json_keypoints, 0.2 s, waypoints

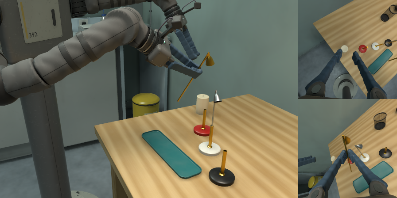R 725 3 1065, 54 64 -55, 52 -76 -38, 3. L 622 260 1046, 50 7 -86, 16 -99 1, 37. Camera 968 -692 1287, -46 80 -39, 87 50 0
{"right": {"points": [660.5, -74.3, 1130.4, 718.8, 11.5, 1069.1, 730.9, -6.1, 1060.3]}, "left": {"points": [562.2, 252.4, 1150.0, 626.7, 232.2, 1046.8, 617.8, 288.5, 1046.0]}}

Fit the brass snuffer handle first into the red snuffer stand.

{"right": {"points": [658.0, -45.5, 1123.7, 717.1, 46.4, 1073.1, 730.6, 32.6, 1067.8]}, "left": {"points": [562.1, 252.3, 1150.1, 626.6, 232.1, 1046.9, 617.7, 288.4, 1046.0]}}
